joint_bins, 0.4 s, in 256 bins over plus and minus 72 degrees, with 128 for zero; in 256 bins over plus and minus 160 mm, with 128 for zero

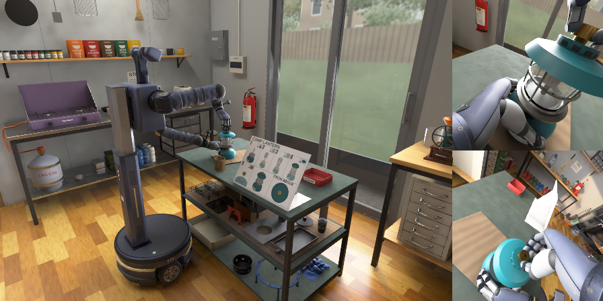R joints 98 12 -114 77 87 -104 155, 564 -136 961, 0 0 -100, -5 -100 0, 16, tips 13 31 124, 21 66 125, 4 59 125, -13 58 122, -28 60 110. L joints 29 5 -69 76 -29 -49 140, 562 -127 788, 42 -71 -57, -86 -52 1, 96, tips 16 20 119, 22 -110 122, 4 -112 124, -12 -110 120, -28 -102 103. Torso joints 719. Base. Camera -606 -1650 1503, 57 74 -35, 79 -61 -1

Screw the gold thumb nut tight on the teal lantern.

128 128 128 128 128 128 128 50 116 106 136 130 141 132 127 137 131 128 130 128 128 130 128 128 128 128 128 128 128 128 255 131 134 126 129 124 126 128 120 126 128 124 126 128 127 128 128 128 128 128
